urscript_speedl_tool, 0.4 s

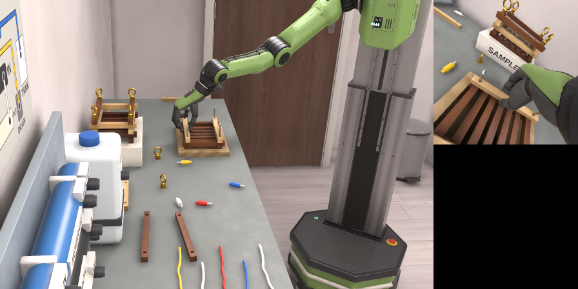R -74 726 1635, 3 100 -3, -99 3 -15, 14, tips 14 33 125, 21 61 126, 4 61 126, -10 40 66. Base. Camera 784, 2 43 90, 100 -5 0

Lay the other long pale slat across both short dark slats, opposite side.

speedl(in_tool([0.001, -0.001, -0.082, -0.01, -0.03, 0.02]), a=5)
rq_move(187)
set_thumb([0.002, -0.022, 0.000])
set_index([0.000, 0.019, -0.001])
set_middle([0.001, 0.020, 0.000])
set_ring([0.000, 0.000, 0.000])
set_base([0.000, 0.000, 0.000])
